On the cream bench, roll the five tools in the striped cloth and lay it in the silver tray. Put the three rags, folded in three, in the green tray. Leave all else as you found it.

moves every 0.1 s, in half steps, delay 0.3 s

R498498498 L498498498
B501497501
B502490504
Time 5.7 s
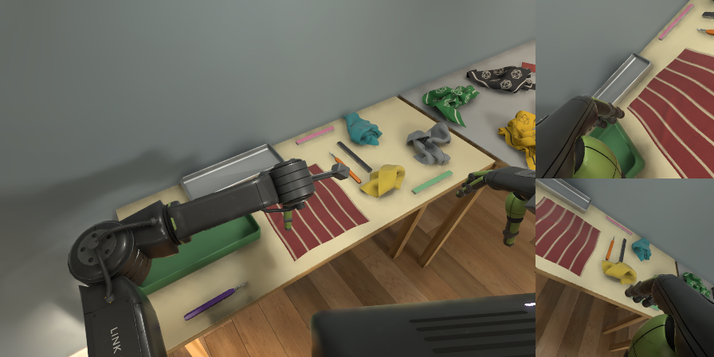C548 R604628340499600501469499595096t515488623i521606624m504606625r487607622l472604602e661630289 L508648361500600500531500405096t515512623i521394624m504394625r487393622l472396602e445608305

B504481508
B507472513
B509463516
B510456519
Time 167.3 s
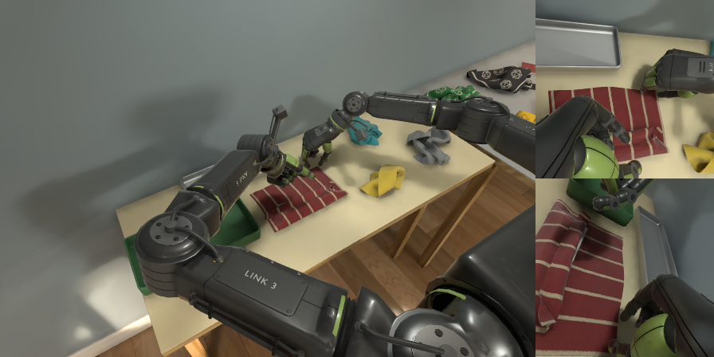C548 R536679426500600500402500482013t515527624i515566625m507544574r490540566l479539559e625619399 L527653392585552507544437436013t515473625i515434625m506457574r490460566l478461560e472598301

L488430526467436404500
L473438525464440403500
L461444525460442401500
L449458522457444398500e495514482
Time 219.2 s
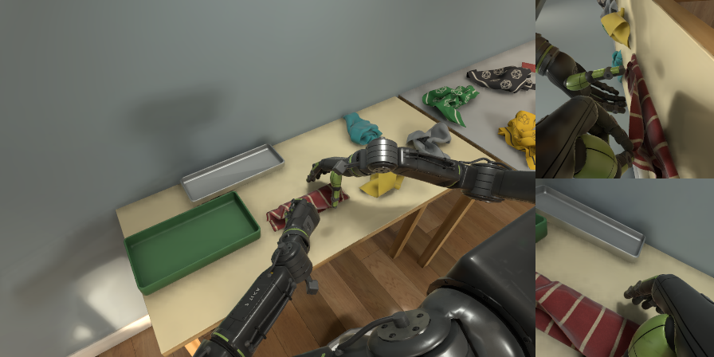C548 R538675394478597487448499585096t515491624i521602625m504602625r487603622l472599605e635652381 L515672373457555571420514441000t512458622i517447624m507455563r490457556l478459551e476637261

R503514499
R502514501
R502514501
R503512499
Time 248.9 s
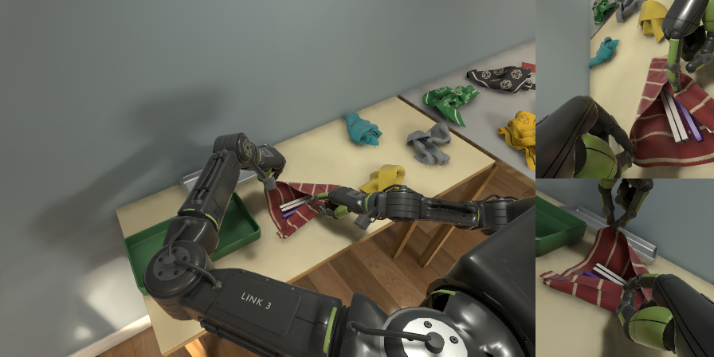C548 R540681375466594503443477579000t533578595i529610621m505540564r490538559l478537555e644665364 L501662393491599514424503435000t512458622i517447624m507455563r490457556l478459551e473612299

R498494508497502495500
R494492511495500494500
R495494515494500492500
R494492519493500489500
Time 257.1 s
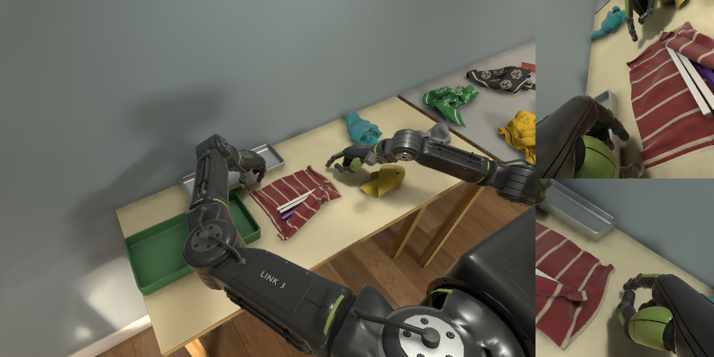C548 R558682415479598495441492580000t533578595i529610621m505540564r490538559l478537555e656651379 L489676404497600506430502428017t515476624i515430625m507456574r490460566l479461559e482617312

R502474492499492496500 L516466450500506500500
R502474492499492497500 L517476453498506499500
R502476492499494497500 L519484452496504499500
R504476493499494496500e497482516 L522486450496502499500
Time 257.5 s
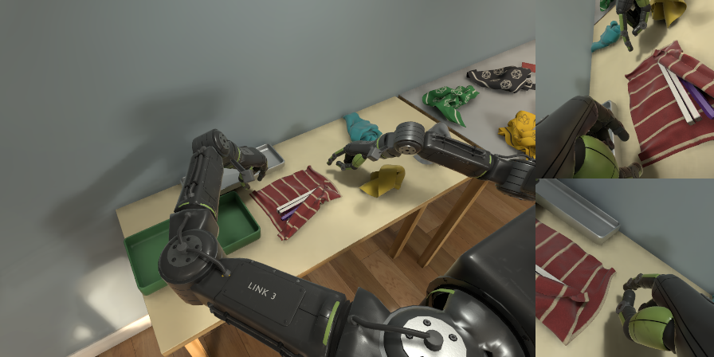C548 R559677413483598493437494577000t533578595i529610621m505540564r490538559l478537555e656649381 L490666397497600506428502431017t515476624i515430625m507456574r490460566l479461559e475613303

R505474491499494496500 L523488448495502496500
R502474492499494496500 L524488449495504496500
R502478492499494496500 L523490453495502496500e489490469
R502482494499494497500 L519494460495502496500
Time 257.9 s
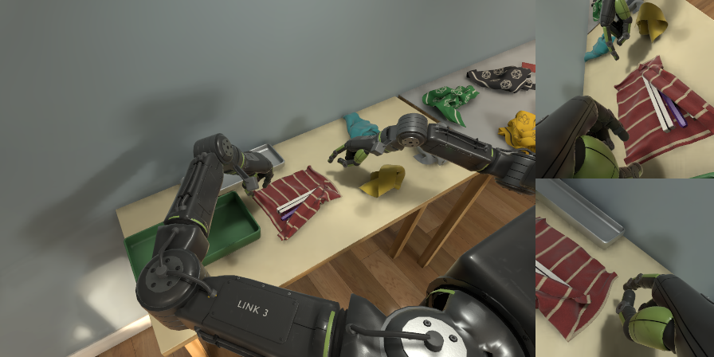C548 R560672412486599491432497573000t533578595i529610621m505540564r490538559l478537555e656646384 L495661385497600505426501433017t515476624i515430625m507456574r490460566l479461559e471611294

R501486496 L516496469
R501490496500498500500 L513498479496500499500
L508498488
R503496499
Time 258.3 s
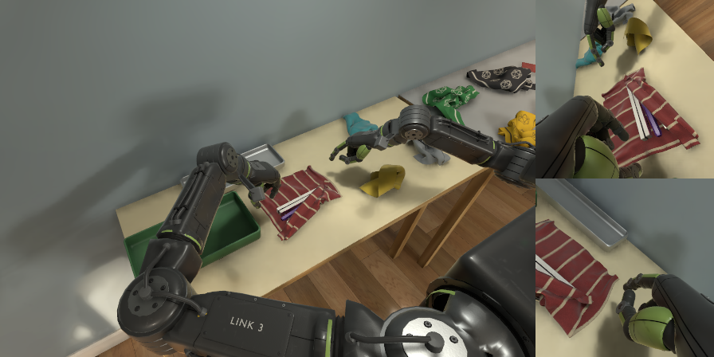C548 R560667410489599491429499571000t533578595i529610621m505540564r490538559l478537555e655643386 L499660376499600502425501434017t515476624i515430625m507456574r490460566l479461559e468610287

L501498498
hold
L503498499t500496500i500504500
L508502494500498500500
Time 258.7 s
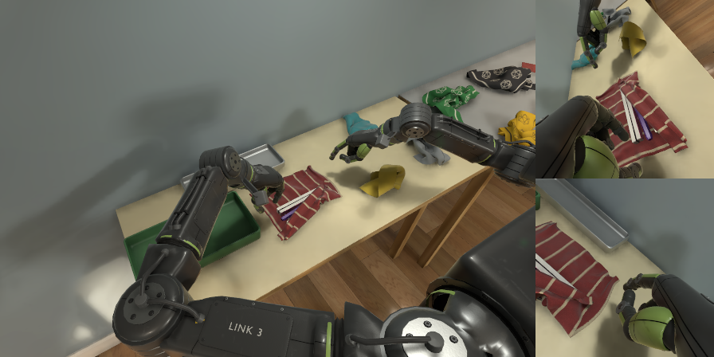C548 R560666410490599490428499570000t533578595i529610621m505540564r490538559l478537555e655643386 L501660372500600500424500434017t515476624i515430625m507456574r490460566l479461559e468610285

L514508490500496500500t500496500i500505500
L519516485500492500500t500494499i500506499
L522522484500490500500t500499500i500501500
L527530481500490500500t500493498i501507498m500500499r500500499l500500499
L529536480500488500500t500502500i500499500m499500500r500499500l500500501
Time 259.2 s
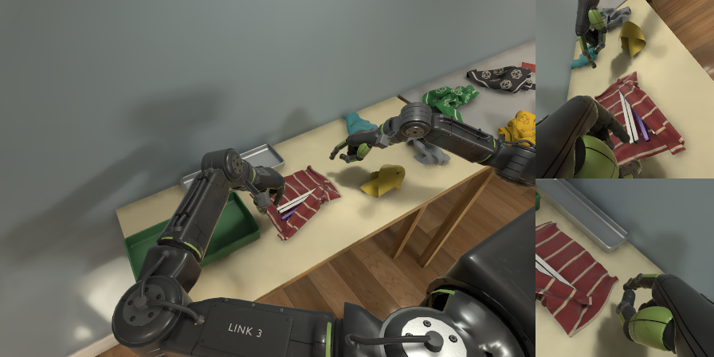C548 R560666410490599490428499570000t533578595i529610621m505540564r490538559l478537555e655643387 L502660371500600500425500434012t515472624i515434625m507456574r490460566l479461559e468610284

L526540483500488500500t500502501r500500501l500500501
L521542488500490500500i499496501r500500501l500500501
L517540493502492501500
L512534495502494501500e502508501
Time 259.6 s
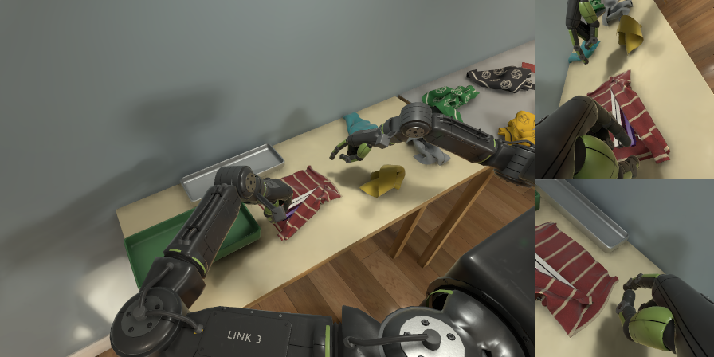C548 R560666410490599490428499570000t533578595i529610621m505540564r490538559l478537555e655643386 L508668367500600500431500427004t515467623i516440624m507456573r490460565l479461559e467612281

L508526496
L504518499500498500500
L504508499
hold
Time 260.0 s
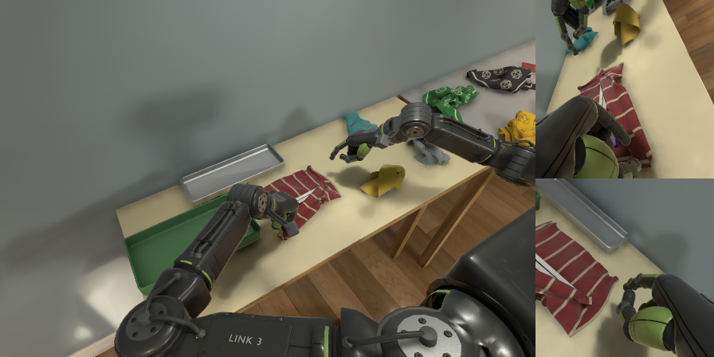C548 R560666410490599490428499570000t533578595i529610621m505540564r490538559l478537555e655643387 L511677366500600500436500423010t515471625i515436625m506456574r490460566l478461560e468615280

L501498498
hold
hold
L501500498
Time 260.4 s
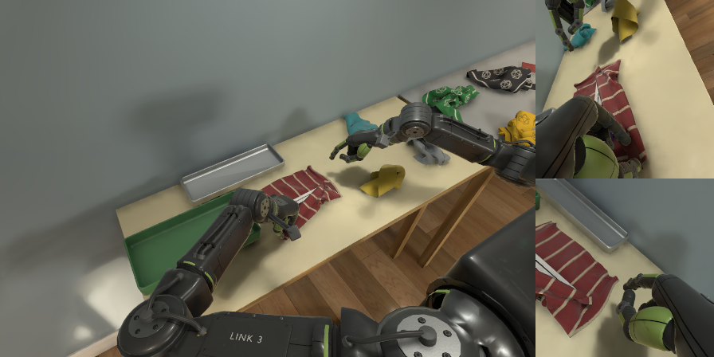C548 R560666410490599490428499570000t533578595i529610621m505540564r490538559l478537555e655643387 L512679366500600500437500423010t515471625i515436625m506456574r490460566l478461560e468616280

L501502498
L501504498
L503504499
L503502499
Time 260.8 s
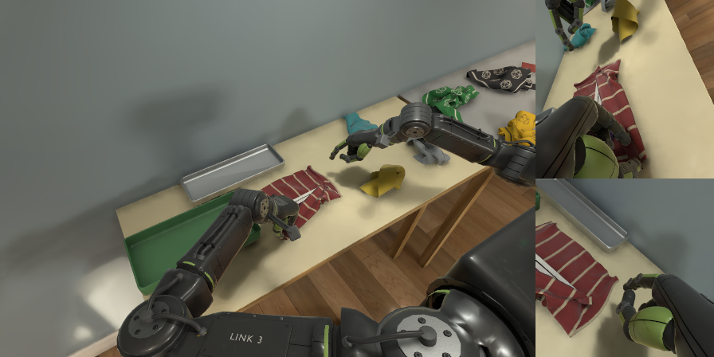C548 R560666410490599490428499570000t533578595i529610621m505540564r490538559l478537555e655643387 L512679366500600500437500423010t515471625i515436625m506456574r490460566l478461560e468616280

L503502499
L501504498i500499501
hold
hold
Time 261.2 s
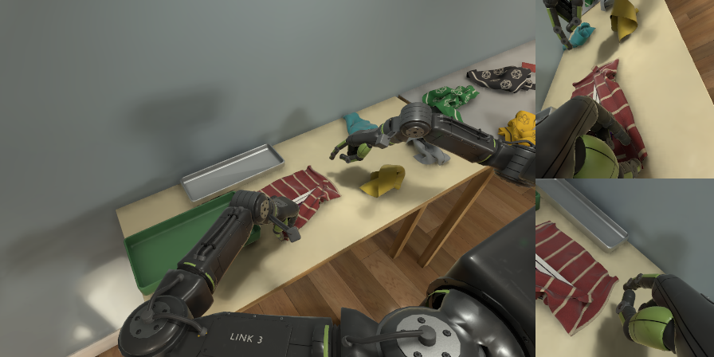C548 R560666410490599490428499570000t533578595i529610621m505540564r490538559l478537555e655643387 L512680366500600500437500423010t515471625i515436625m506456574r490460566l478461560e468617280

Li500499500
L503500499
Li499499500
hold
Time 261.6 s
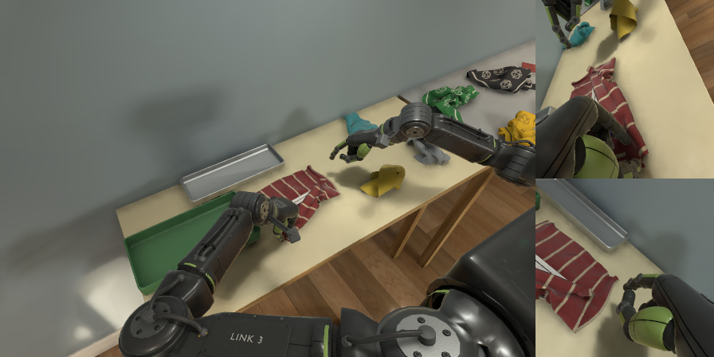C548 R560666410490599490428499570000t533578595i529610621m505540564r490538559l478537555e655643387 L512681366500600500437500423010t515471625i515436626m506456574r490460566l478461560e468617280

hold
L501500498
L501502498
hold
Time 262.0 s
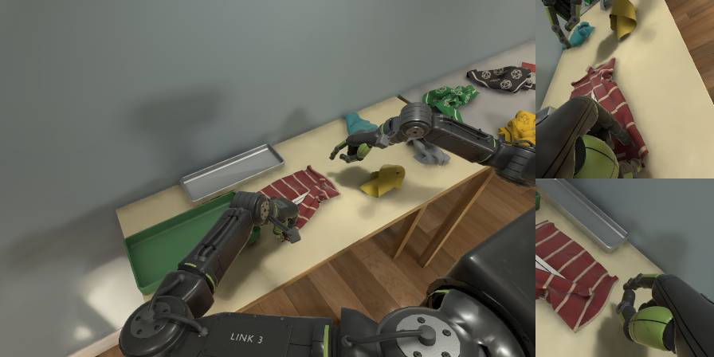C548 R560666410490599490428499570000t533578595i529610621m505540564r490538559l478537555e655643387 L512681366500600500437500423010t515471625i515436626m506456574r490460566l478461560e468617280

Li500498500
L503502499
hold
L501502498i499498500
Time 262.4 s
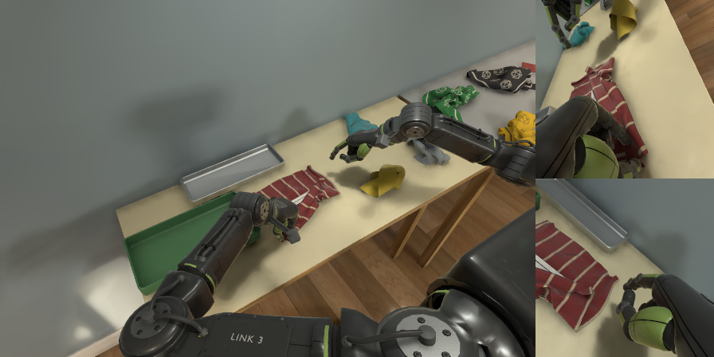C548 R560666410490599490428499570000t533578595i529610621m505540564r490538559l478537555e655643387 L512682366500600500437500423010t515471625i515436626m506456574r490460566l478461560e469617280

L501502498
hold
hold
hold
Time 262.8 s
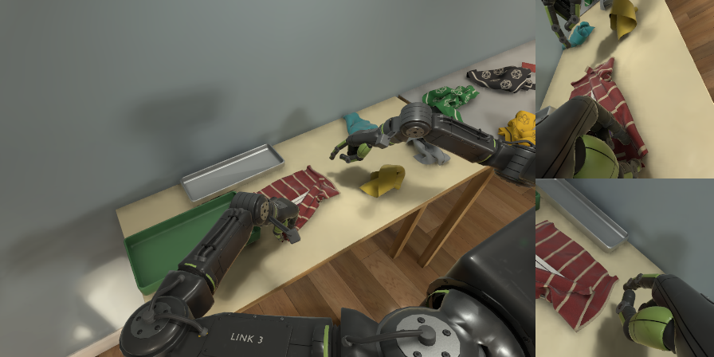C548 R560666410490599490428499570000t533578595i529610621m505540564r490538559l478537555e655643387 L512682366500600500437500423010t515471625i515436625m506456574r490460566l478461560e469617280

hold
hold
hold
hold
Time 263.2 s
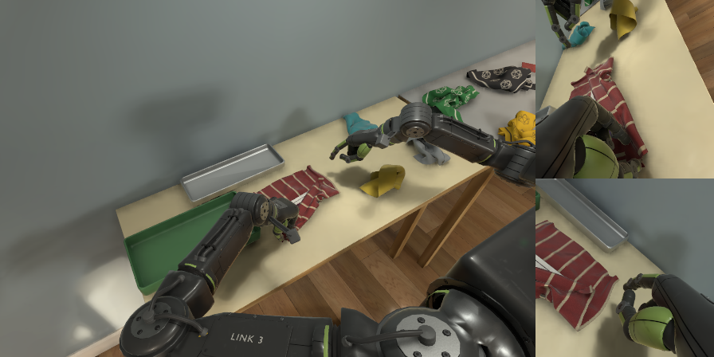C548 R560666410490599490428499570000t533578595i529610621m505540564r490538559l478537555e655643387 L512682366500600500437500423010t515471625i515436625m506456574r490460566l478461560e469617280

hold
hold
Li499498501
hold
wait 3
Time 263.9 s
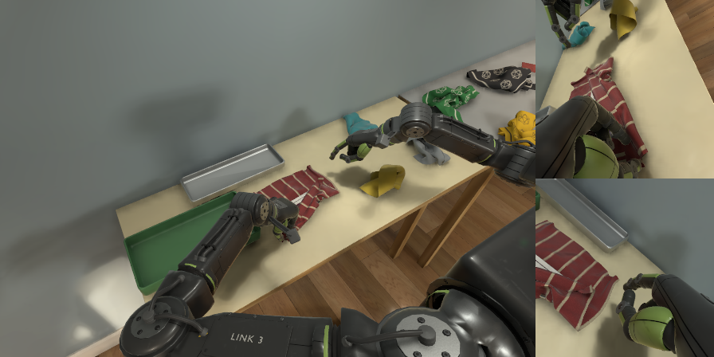C548 R560666410490599490428499570000t533578595i529610621m505540564r490538559l478537555e655643387 L512682366500600500437500423010t515471625i515436625m506456574r490460566l478461560e469617280

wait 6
Li500497500
hold
hold
Li499498500
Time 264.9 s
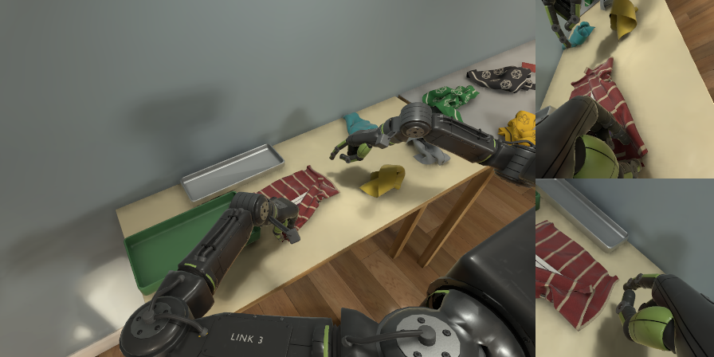C548 R560666410490599490428499570000t533578595i529610621m505540564r490538559l478537555e655643387 L512682366500600500437500423010t515471625i515436626m506456574r490460566l478461560e469617280

hold
hold
Li499498501
hold
hold
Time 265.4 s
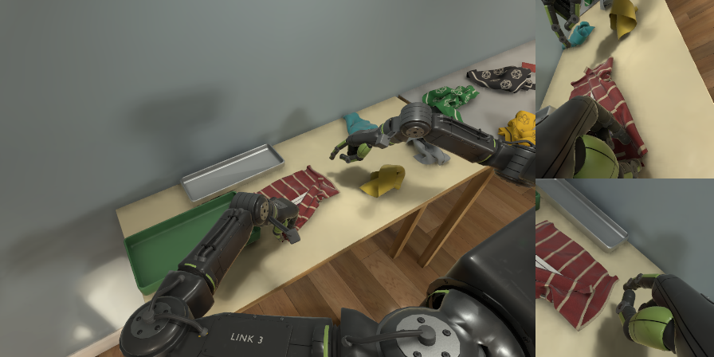C548 R560666410490599490428499570000t533578595i529610621m505540564r490538559l478537555e655643387 L512682366500600500437500423010t515471625i515436625m506456574r490460566l478461560e469617280

hold
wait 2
Lt500498500i500500501
Lt500495499i500504499r500500499l500500499
Lt501490497i502509497m500500497r500500497l501500497
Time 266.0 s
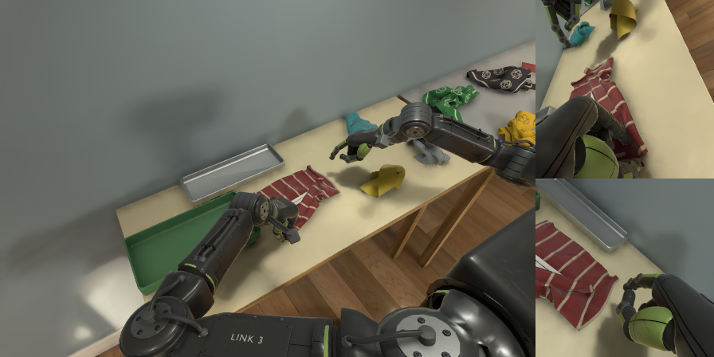C548 R560666410490599490428499570000t533578595i529610621m505540564r490538559l478537555e655643387 L512682366500600500437500423010t515471625i515436626m506456574r490460566l478461560e469617280

L501504498t501485495i502515495
Lt501487496i502513496m500500497r500500497l501499497
Lt501488496i502512496m500500497r500500497l501500497
L503500499t500493498i501507498m500500497r500500497
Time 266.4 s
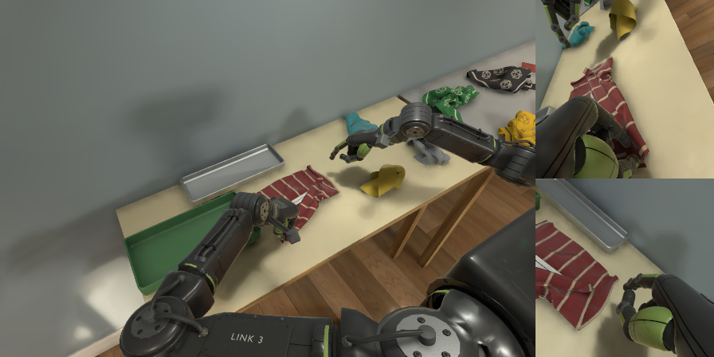C548 R560666410490599490428499570000t533578595i529610621m505540564r490538559l478537555e655643387 L512682366500600500437500423003t515466624i516440625m506456573r490460565l479461559e469617280

L503502499t501495498i501505498m500500497r500500497l500500498
Lt500498500i500502500m500500497r500500497l500500498
L501504498t500500501i500500501m500500497l500500498
Lt500502501i500497501m500500497r500499498l500499498
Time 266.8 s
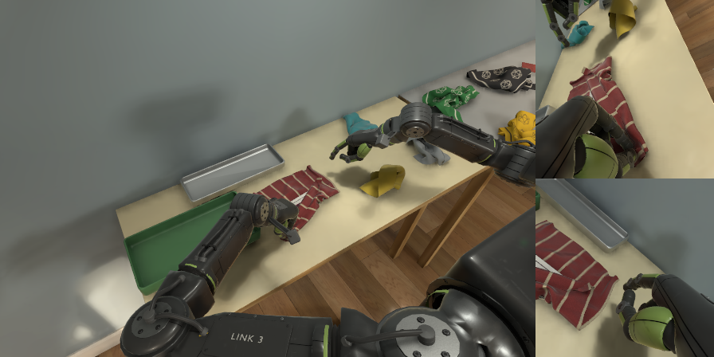C548 R560666410490599490428499570000t533578595i529610621m505540564r490538559l478537555e655643387 L512683366500600500437500423000t516458622i517448623m506456568r490460561l479461555e469618280

Lm500500499l500499499
L501504498t500501501i499497501m500500501r499498500l500499501
Lt500502501m500500502r499499501l500500501
Lt500504502i499495502m500501508r500501508l500501507
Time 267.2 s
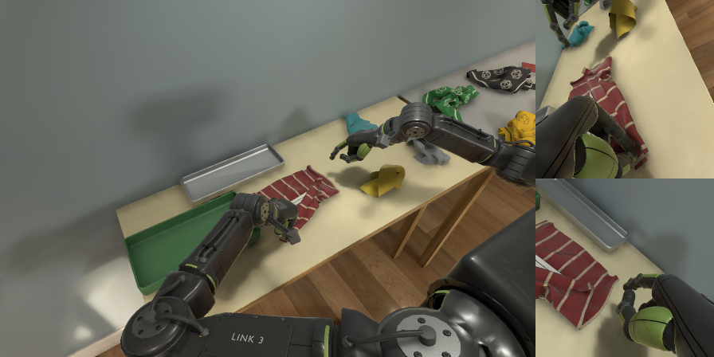C548 R560666410490599490428499570000t533578595i529610621m505540564r490538559l478537555e655643387 L512683366500600500437500423000t515460623i517448623m506456565r490460558l479460552e469618280

L501502498t500501500i500498501
Lt500495498i500503499m500500503r500500503l500501503
Lt501487495i501510496m500500497r500500497l501500497
Lt502483493i503515493r500500497l501500497
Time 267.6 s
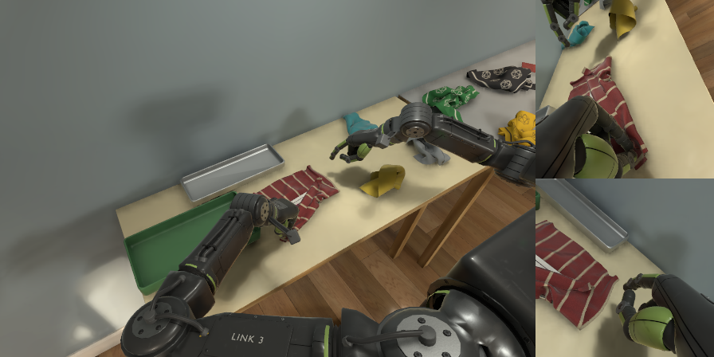C548 R560666410490599490428499570000t533578595i529610621m505540564r490538559l478537555e655643387 L512682366500600500437500423000t515460623i517447624m506457570r490460563l479461557e469618280

Lt503479491i504518491m500500497r500500497l501499497
L501502496t503479490i503519490m500500497r500500497l501499498
Li501519490m500500497l500500498
L501504498t505479490m500500497r500499497l500500498
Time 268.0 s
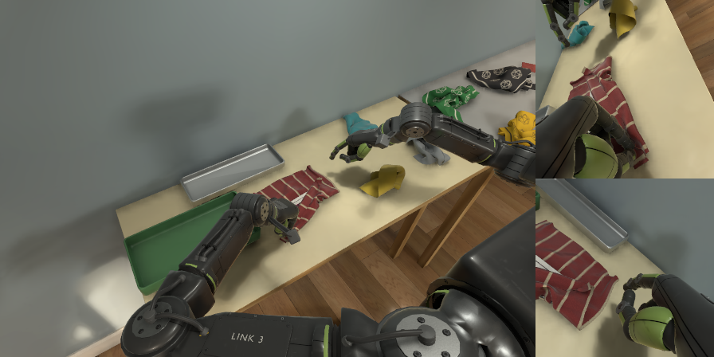C548 R560666410490599490428499570000t533578595i529610621m505540564r490538559l478537555e655643387 L512683366500600500437500423000t515458622i518448623m506457570r490460562l479461556e469618280

Li504520490m500500497l500500498
Lr500499498l500499498
Lm500499498r500499498
Ll500499499
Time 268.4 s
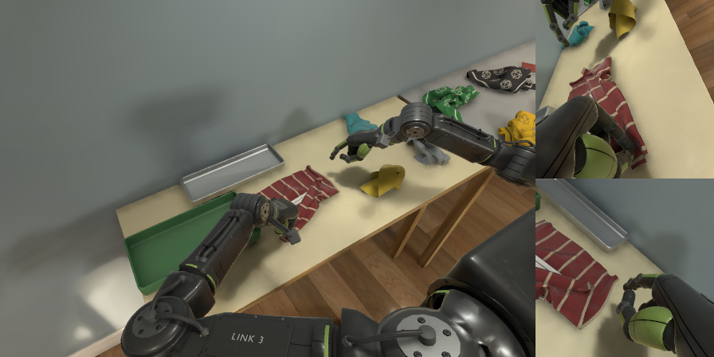C548 R560666410490599490428499570000t533578595i529610621m505540564r490538559l478537555e655643387 L512683366500600500437500423000t513457622i517449623m506457566r490459559l479460553e469618280

Lm500499499r499499499l500499499
Lm500499499r499499499
hold
L499502497
L499498496
L501492496r500499500
L502484494
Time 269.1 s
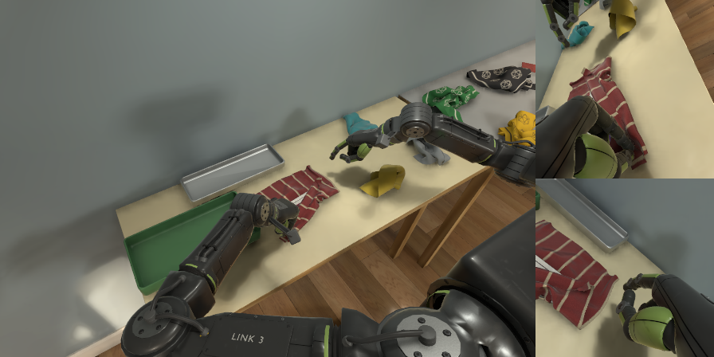C548 R560666410490599490428499570000t533578595i529610621m505540564r490538559l478537555e655643387 L512683366500600500437500423000t513457622i517449623m506455563r490458556l478458551e469618280

L502478494
L502476492t505479490
L502478494t502501502i499498502m500502512r500503510l501503509
L501486496
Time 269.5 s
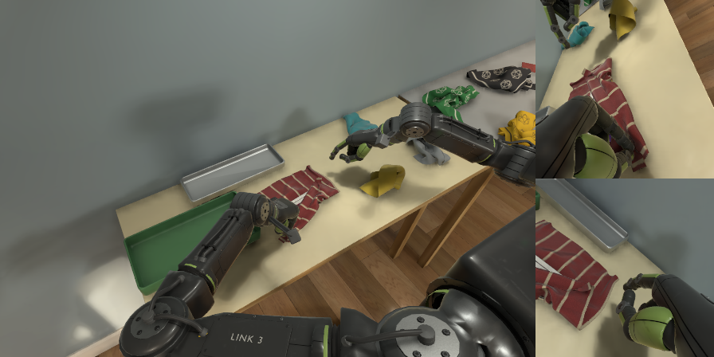C548 R560666410490599490428499570000t533578595i529610621m505540564r490538559l478537555e655643387 L512681365500600500437500423000t513456622i517449623m506455563r490457556l478458551e468617280

L503494499t502500502i500501501
Lt502496499i501505498m500499502l500500502
L501498498t503485494i503516493m500500498r500500498l500499498
Lt503489496i502511496m500500497r500500497l501500497
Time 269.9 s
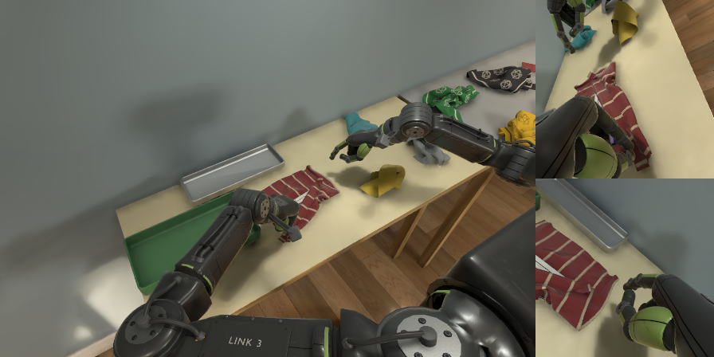C548 R560666410490599490428499570000t533578595i529610621m505540564r490538559l478537555e655643387 L512677364500600500437500423000t513458623i516447625m506457569r490459561l479461556e468615278

Lt501496499i500503499m500500497r500500497l501499497
Lt501498499m500500497r500500497l501500497
Lm500500497r500500497
Lt502497499i501503499m500500497l500500499
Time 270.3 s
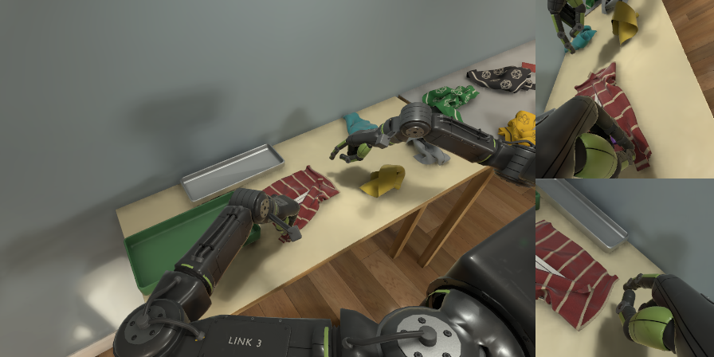C548 R560666410490599490428499570000t533578595i529610621m505540564r490538559l478537555e655643387 L512677364500600500437500423000t514457624i517448625m506457573r490460565l479461559e468615278

R504496499 L504492501t502499499i501500500m500500499r500499500l500499500
R506494500 L506484506500498500500t501507500i499493501m500500502r500500502l500500501
R510492501 L510474514500496500500t501516501i498485501m500500505l500500503
R516490503 L513466519500494500500t500517500i498484500m500500505r500500502
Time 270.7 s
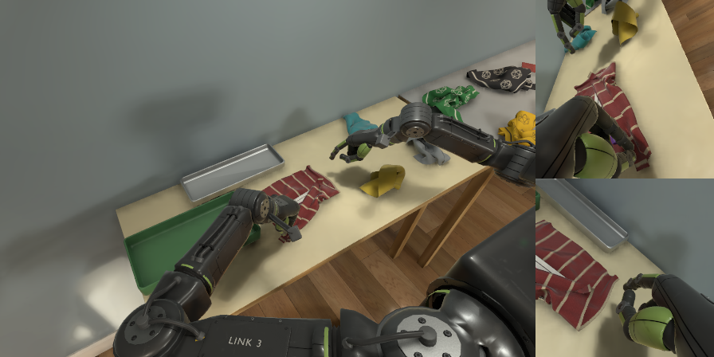C548 R560666410490599490428499570000t533578595i529610621m505540564r490538559l478537555e655643387 L512677364500600500437500423000t514459624i517447625m506456568r490460561l479461555e468615278

R520488504 L519464525500492500500t500512500m500500502r500500502l500500503
R523486505 L523468532499488502500t500505500m500500502r500500502
R525484506 L527476540499488502500m500500501r500500502
R525484506 L530486545502486501500r500500502
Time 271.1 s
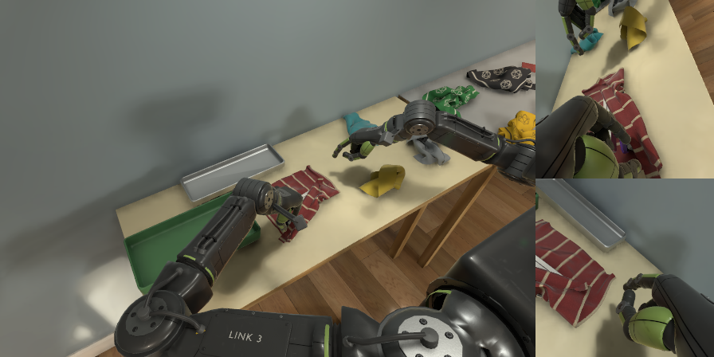C548 R563664411490599490428499570000t533578595i529610621m505540564r490538559l478537555e657642387 L514672368500600500439500420014t515474624i515433626m506456573r490460563l479461558e468614281

R525486506 L532492550502484501500
R526486504 L534492553500484500500t500499500
R526486504 L536492553500486500500
R526486504 L535494555502486501500e526496558
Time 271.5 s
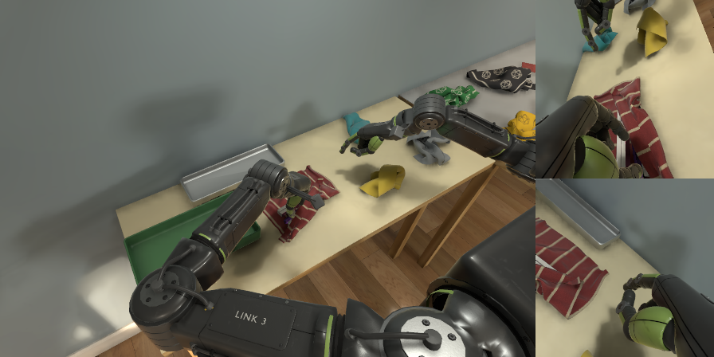C548 R568661413490599490428499570000t533578595i529610621m505540564r490538559l478537555e661640387 L520668377500600500448500415019t515477624i515430625m506457574r490460566l479461559e470614290

R526488504 L535496555502486501500e530500558
R526486504 L536496553502486501500e534504557
R526486504 L536500553500488500500
R526488504 L535502555502492501500
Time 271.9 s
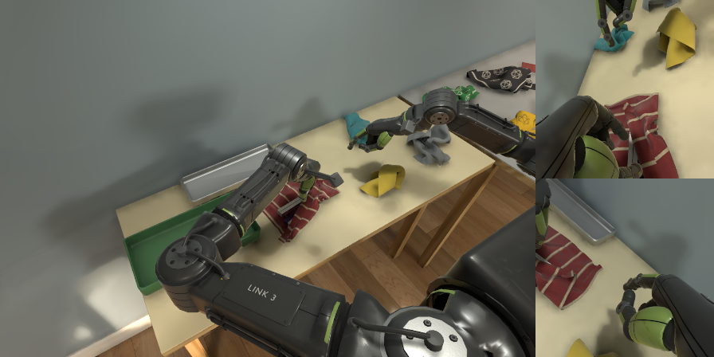C548 R574659414490599490428499570000t533578595i529610621m505540564r490538559l478537555e666638386 L528667390500600500458500409018t515476624i515430625m506457574r490460566l479461559e475614303

R526488504 L532512550502494501500
R524488503 L529524543502494501500
R522490503 L520532529
R520492502 L509534511
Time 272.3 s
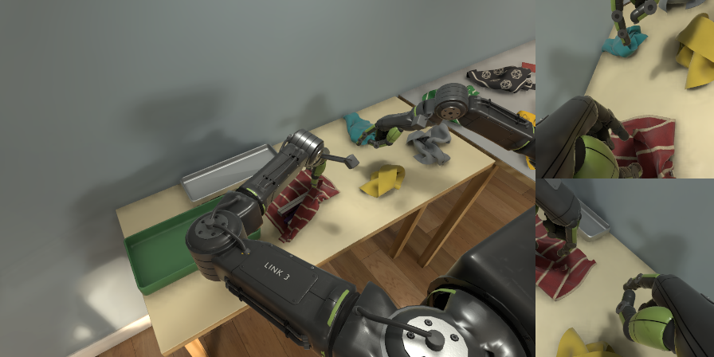C548 R579657415490599490429499570000t533578595i529610621m505540564r490538559l478537555e671635385 L536667402500600500465500406018t515476624i515430625m506457574r490460566l479461559e483615315

R515494500501498498500 L501532498
R511494499 L499526496
R507494498500500500500 L499516497
L499506497
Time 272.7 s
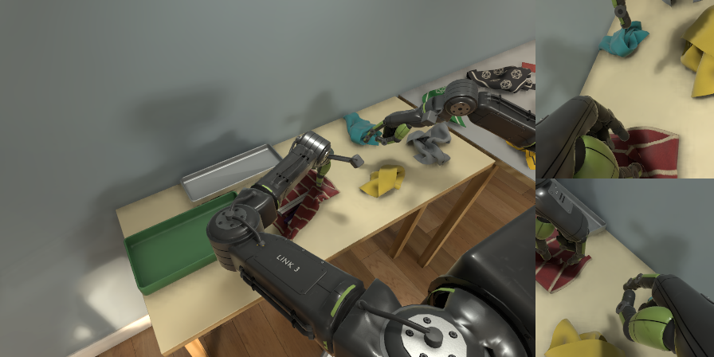C548 R584655417490599490428500570000t533578595i529610621m505540564r490538559l478537555e676632384 L539675408500600500467500406018t515476624i515430625m506457574r490460566l479461559e490619321

hold
Li500501500
hold
hold
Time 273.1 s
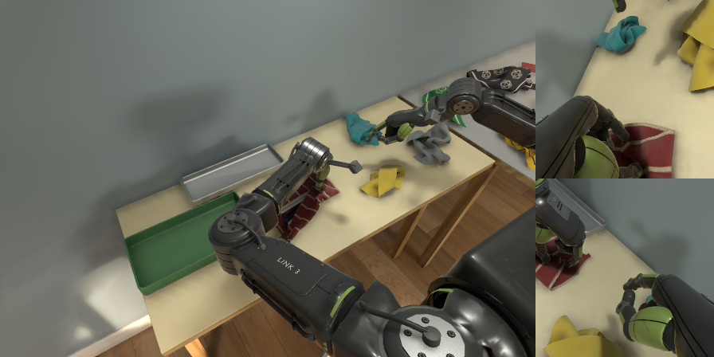C548 R586655417490599490428500569000t533578595i529610621m505540564r490538559l478537555e678631384 L539678408500600500467500406018t515476624i515430625m506457574r490460566l479461559e490621320

Lt501500500
L497498497
hold
R497496497
hold
R499498497
hold
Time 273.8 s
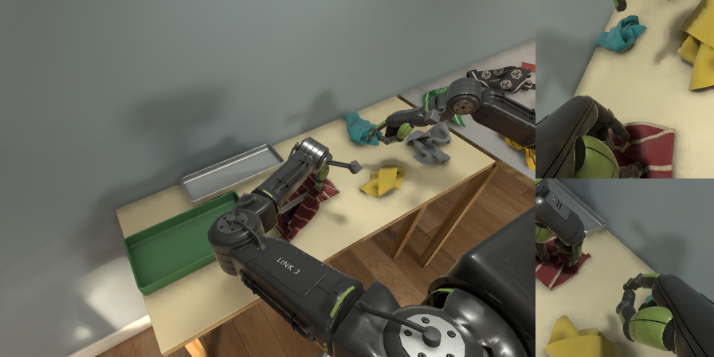C548 R586655417490599490428500570000t533578595i529610621m505540564r490538559l478537555e678631384 L539678407500600500467500406017t516475624i515430625m506457574r490460566l479461559e490621320

hold
Lt499500500
hold
hold
hold
Lt500501500
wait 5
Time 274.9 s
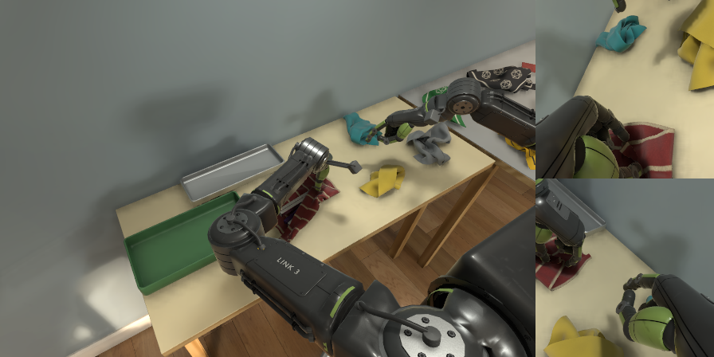C548 R585655417490599490428500570000t533578595i529610621m505540564r490538559l478537555e677631384 L539678407500600500467500406017t515476624i515430625m506457574r490460566l479461559e490621320

hold
hold
hold
hold
Lt500500501
hold
hold
hold
hold
hold
Lt500501499
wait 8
Li500501500
Lt500496499i500505499
L499498496t501485497i502516496m500500497r500500498l500500498
Lt502475493i503524492r500500497
L497498495t503475492i504523491m500500497l501500497
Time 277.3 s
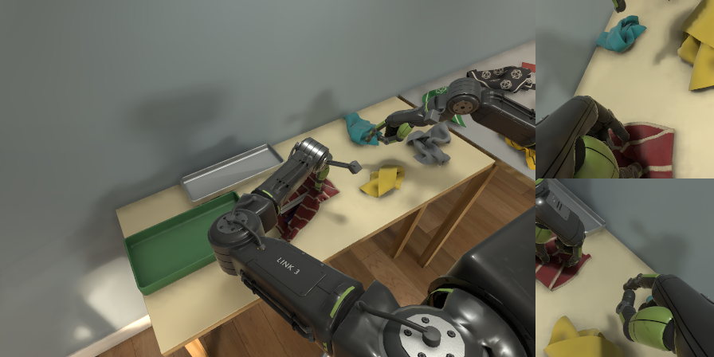C548 R585655417490599490428500570000t533578595i529610621m505540564r490538559l478537555e677631384 L539678407500600500467500406018t515476624i515431625m506457574r490460566l479461559e490621320

L498498493t502483494i503515494m500500497r500500497
Lt502484494m500500497r500500497l501499498
L499498496t501484493i501515493m500500497l501499498
L499498496t501482493i501516493m500500497r500500497l500500498
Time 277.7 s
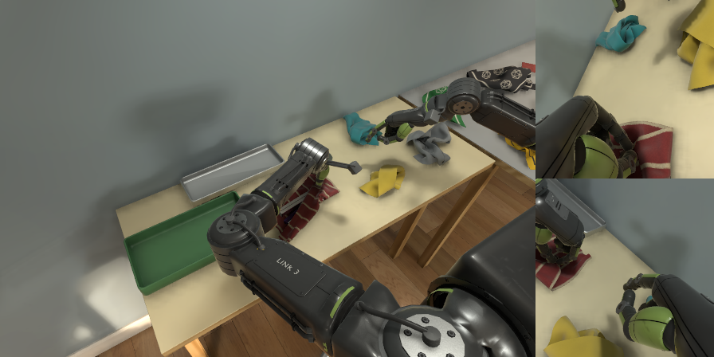C548 R585655417490599490428500570000t533578595i529610621m505540564r490538559l478537555e677631384 L539678407500600500467500406000t516461621i517447621m506456571r490460563l479461557e490621320

L499498496t501482492i501517492m500500497l500500498
L497498495t502481492i503518492m500500497r500499497l500500498
Lt503480491i504519491m500500497l500499498
Lm500499498r500499498l500499498
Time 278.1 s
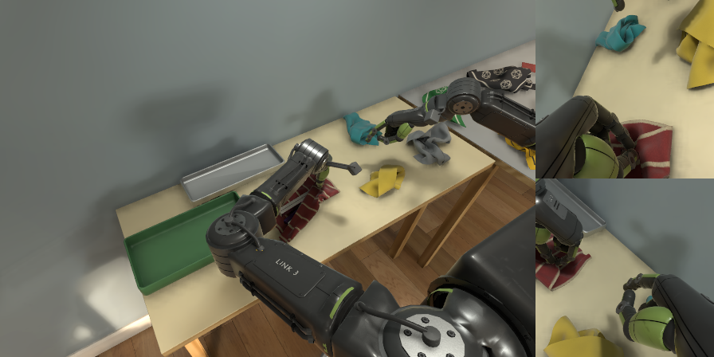C548 R585655417490599490428500570000t533578595i529610621m505540564r490538559l478537555e677631384 L538678407500600500467500406000t517460621i519447622m507456568r490460561l479460555e489621319

Lt502478491i503519491m500499498r500499498
Li504519491l500499499
Li504520490r499499499
Lt503477490i504521490r499498499
